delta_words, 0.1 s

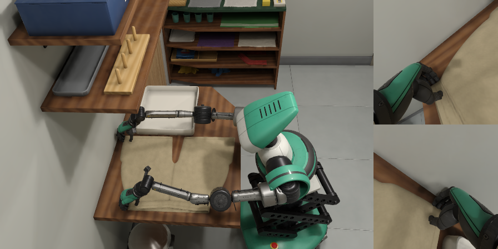R -454 1536 1413, -2 100 0, -99 -2 11, 27, tips 15 25 124, 21 67 125, 4 67 125, -12 68 122, -27 70 109. L -381 1535 992, -1 100 1, 99 1 -11, 27, tips 15 -25 125, 21 -67 125, 4 -67 125, -12 -67 122, -28 -70 109. Base. Camera 1552, -5 71 70, 100 7 0

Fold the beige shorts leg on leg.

R right 2 down 5 tipaway 0 close 8t501503500i500495500m500495500r500495500l500495500 L right 1 down 6 near 1 tipaway 0 close 9t500496500i500505500m500505500r500505500l500505500 B500500500
